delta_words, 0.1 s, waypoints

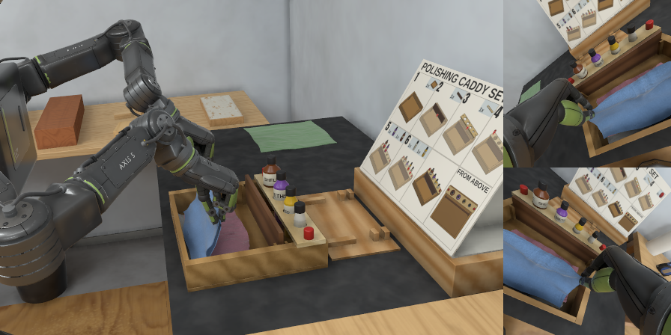R -84 470 886, -1 100 5, 97 0 23, 0, tips 16 39 126, 18 52 126, 6 45 62, -10 43 56, -22 42 51. L -137 467 1098, 2 100 -5, -97 1 -25, 0, tips 15 -38 125, 16 -53 126, 6 -45 63, -10 -43 56, -22 -42 51. Base. Camera 591, -2 39 92, 100 5 0

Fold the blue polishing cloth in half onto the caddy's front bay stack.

R right 4 down 3 tipaway 0t501515495i501486496m500500500r500500500l501499500 L right 4 down 3 away 1 tipnear 1t501485495i502514495m500500500r500500500l500500500 B500500500
